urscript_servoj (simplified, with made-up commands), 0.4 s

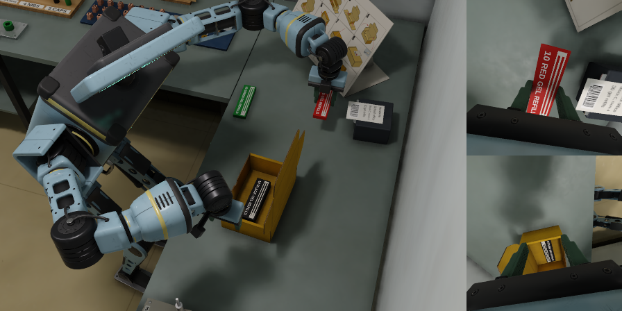R joints 149 44 -108 99 -62 80 -41, 519 -197 986, -2 21 -98, -100 -4 1, 62. L joints 125 50 -91 75 -88 93 -58, 601 381 894, -1 -1 -100, 99 11 -1, 43. Torso joints 344. Base. Camera 890 -834 2229, -28 54 -80, 91 41 -4
right: servoj([2.5962, 0.7756, -1.8816, 1.7291, -1.0886, 1.3954, -0.7226])
right: rq_move(112)
left: servoj([2.1783, 0.8689, -1.5838, 1.3142, -1.5350, 1.6151, -1.0120])
left: rq_move(156)
set_torso([0.344])
set_base([0.000, 0.000, 0.0000])

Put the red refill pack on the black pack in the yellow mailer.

right: servoj([2.5958, 0.7767, -1.8820, 1.7300, -1.0896, 1.3943, -0.7229])
left: servoj([2.2109, 0.8616, -1.5546, 1.6684, -1.4946, 1.6514, -0.6560])
left: rq_move(164)
